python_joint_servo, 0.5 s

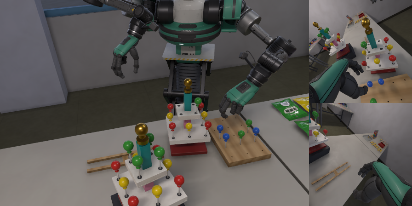R joints 132 44 -118 112 77 -88 111, 507 -188 323, 6 6 -100, 70 -71 0, 45, tips 15 17 125, 23 77 125, 7 77 125, -10 41 66, -22 39 59. L joints 56 46 -39 86 84 -78 -24, 545 207 201, -13 -7 -99, -61 79 2, 40, tips 15 -19 125, 24 -74 125, 6 -74 125, -10 -40 64, -22 -40 58. Torso joints 290. Base. Camera 1322 111 754, -80 -20 -56, -21 98 -6
right.servo_j([2.299, 0.763, -2.057, 1.958, 1.349, -1.529, 1.938])
right.gripper.move(0.045)
right.move_thumb(0.015, 0.017, 0.125)
right.move_index(0.023, 0.077, 0.125)
right.move_middle(0.007, 0.077, 0.125)
right.move_ring(-0.010, 0.041, 0.066)
right.move_little(-0.022, 0.039, 0.059)
left.servo_j([0.972, 0.798, -0.683, 1.496, 1.471, -1.363, -0.425])
left.gripper.move(0.040)
left.move_thumb(0.015, -0.019, 0.125)
left.move_index(0.024, -0.074, 0.125)
left.move_middle(0.006, -0.074, 0.125)
left.move_ring(-0.010, -0.040, 0.064)
left.move_little(-0.022, -0.040, 0.058)
torso.move(0.290)
base.move(0.000, 0.000, 0.000)

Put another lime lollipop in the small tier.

right.servo_j([2.299, 0.764, -2.057, 1.958, 1.349, -1.529, 1.938])
right.move_thumb(0.015, 0.017, 0.124)
right.move_index(0.024, 0.076, 0.126)
right.move_ring(-0.010, 0.041, 0.065)
right.move_little(-0.021, 0.039, 0.059)
left.servo_j([0.843, 0.839, -0.655, 1.363, 1.560, -1.348, -0.773])
left.move_middle(0.006, -0.075, 0.125)
left.move_ring(-0.010, -0.040, 0.066)
left.move_little(-0.021, -0.039, 0.059)
